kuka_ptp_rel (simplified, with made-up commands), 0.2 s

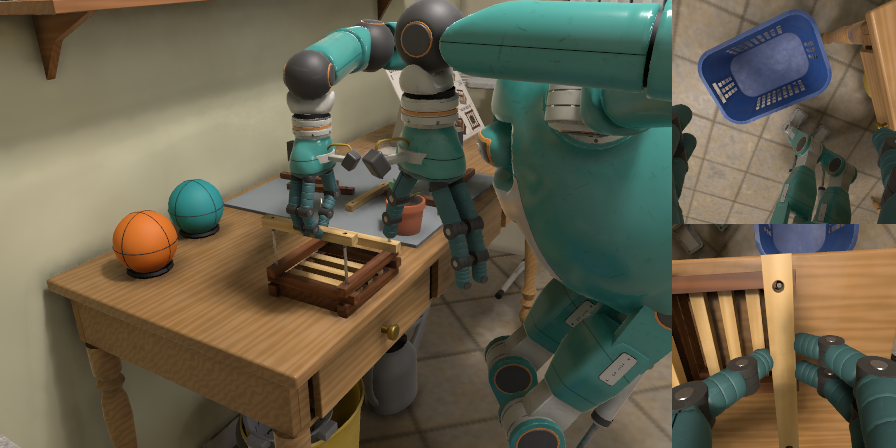R joints 125 10 -79 63 98 -87 19, 466 180 147, 1 2 -100, 49 87 2, 12, tips 0 -15 145, 12 14 147, -12 14 147. L joints 121 128 -85 131 -70 92 -27, 310 424 219, 0 0 -100, 56 -83 0, 126, tips 0 75 145, 12 -74 147, -12 -74 147. Torso joints 395. Base. Camera 359 1049 514, 8 -92 -39, -100 -7 -5

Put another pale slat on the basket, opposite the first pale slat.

R: PTP_REL {A1 -0.49, A2 -0.11, A3 -0.23, A4 0.13, A5 -0.37, A6 0.39, A7 0.09}
R: GRIP(0.0)
